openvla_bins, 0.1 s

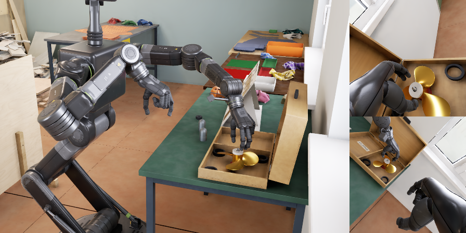R -56 -16 1360, -2 93 36, 99 6 -10, 41, tips 15 8 124, 15 85 126, 6 43 74, -10 40 66, -21 39 60. L 249 104 1532, -1 93 35, -40 -33 86, 56, tips 15 -11 125, 24 -82 126, 6 -83 125, -10 -40 66, -22 -39 59. Base. Camera 1556, 2 -93 -36

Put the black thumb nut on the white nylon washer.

128 128 128 128 128 128 110 128 128 128 128 128 128 128 128 128 128 128 128 128 128 128 125 117 133 128 128 128 150 128 128 128 128 128 128 128 128 128 128 128 128 128 128 128 128 128 128
